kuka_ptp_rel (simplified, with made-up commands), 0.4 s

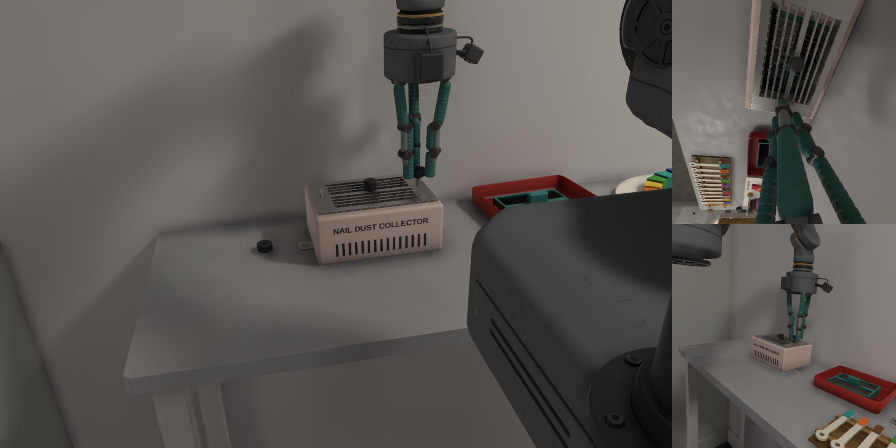R joints 11 -29 40 97 -13 50 -142, 591 94 113, 0 0 -100, 54 84 0, 22. Torso joints 777. Camera -187 321 417, 89 -11 -44, -15 -99 -5

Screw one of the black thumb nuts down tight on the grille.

PTP_REL {A1 0.13, A2 -0.17, A3 1.06, A4 0.33, A5 0.47, A6 -1.65, A7 0.52}
GRIP(17.9)
